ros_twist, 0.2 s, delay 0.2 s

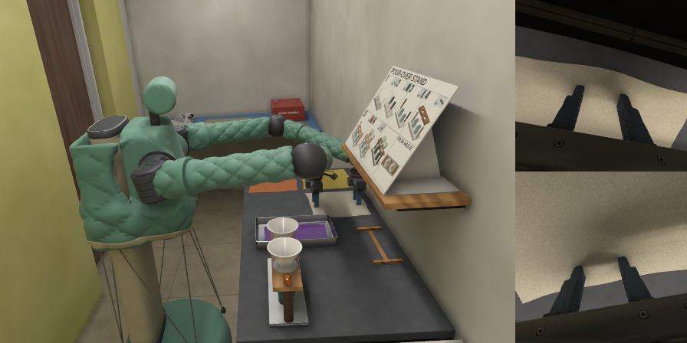R 716 75 834, 0 0 -100, -4 -100 0, 45. L 908 67 833, 0 0 -100, -4 -100 0, 44. Base. Camera 398 -1450 1626, 4 93 -38, 100 -6 -6

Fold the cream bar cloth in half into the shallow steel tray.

right_twist: {linear: {x: 0.002, y: -0.002, z: -0.002}, angular: {x: 0.00, y: 0.01, z: 0.00}}
right_gripper: {position: 0.039}
left_twist: {linear: {x: 0.001, y: 0.001, z: 0.002}, angular: {x: -0.01, y: 0.00, z: 0.00}}
left_gripper: {position: 0.038}
cmd_vel: {linear: {x: 0.000, y: 0.000}, angular: {z: 0.00}}
